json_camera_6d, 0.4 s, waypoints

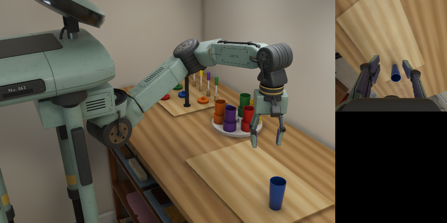R 284 79 1086, 3 89 46, 100 0 -7, 58. Base. Camera 747, -3 -89 -45
{"arm": {"position": [0.284, 0.079, 1.086], "rotation": [0.059, -0.456, 0.888, 0.998, -0.003, -0.068], "gripper": 0.058}, "base": [0.000, 0.000, 0.000]}

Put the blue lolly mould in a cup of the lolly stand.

{"arm": {"position": [0.297, 0.134, 1.014], "rotation": [0.150, -0.452, 0.879, 0.988, 0.035, -0.150], "gripper": 0.058}, "base": [0.000, 0.000, 0.000]}
